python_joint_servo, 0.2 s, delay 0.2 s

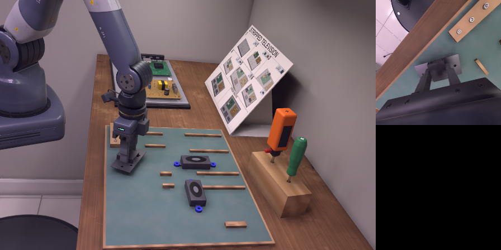R joints 51 37 112 1 32 -4, 276 -267 41, 0 1 -100, 75 66 1, 38. Torso joints 523. Base. Camera -112 -1053 635, 51 71 -48, 85 -51 14
arm.servo_j([0.897, 0.643, 1.949, 0.018, 0.555, -0.064])
arm.gripper.move(0.038)
torso.move(0.523)
base.move(0.000, 0.000, 0.000)

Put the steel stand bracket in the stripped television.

arm.servo_j([0.705, 0.432, 2.019, 0.014, 0.692, 0.072])
arm.gripper.move(0.000)
